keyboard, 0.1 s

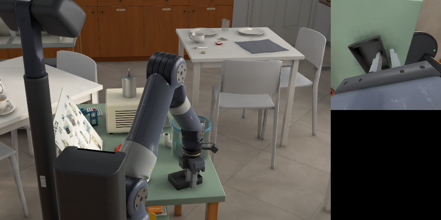R 106 929 1346, 0 100 0, 46 0 -89, 26. Base. Camera 951, 1 43 90, 100 -1 0

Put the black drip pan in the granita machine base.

> f1 x26
